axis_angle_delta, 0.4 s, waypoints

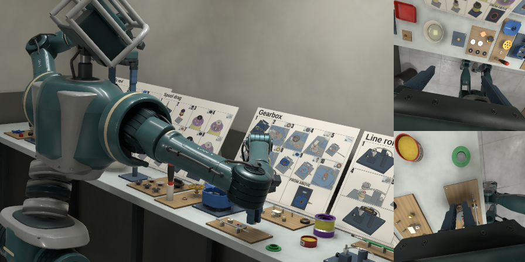R 370 -321 846, 0 0 -100, -100 -2 0, 16. L 330 276 1131, 0 0 -100, 0 -100 0, 110. Base. Camera -811 -1435 1416, 64 74 -20, 76 -64 5

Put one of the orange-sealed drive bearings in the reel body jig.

right position: 1.8 5.9 4.0; gripper: 0.9
left position: 0.0 0.0 0.0
base: 0.0 0.0 0.0
